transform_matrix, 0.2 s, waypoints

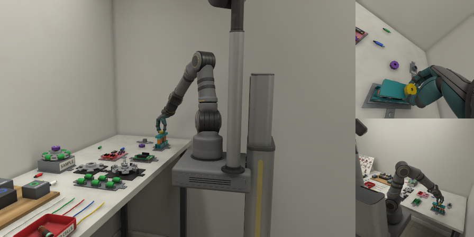R 359 -294 96, -1 1 -100, 83 -56 -1, 19, tips 12 22 104, 20 54 106, 5 53 105. Base. Camera -117 1267 436, 24 -96 -16, -97 -24 0
matrix: 0.559 0.829 -0.007 0.359 0.829 -0.559 0.006 -0.294 0.001 -0.010 -1.000 0.096; gripper: 0.019; thumb: 0.012 0.022 0.104; index: 0.020 0.054 0.106; middle: 0.005 0.053 0.105
base: 0.000 0.000 0.000

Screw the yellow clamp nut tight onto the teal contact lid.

matrix: 0.743 0.669 -0.004 0.360 0.669 -0.743 -0.001 -0.292 -0.004 -0.002 -1.000 0.095; gripper: 0.004; thumb: 0.015 0.041 0.098; index: 0.018 0.042 0.102; middle: 0.005 0.046 0.102
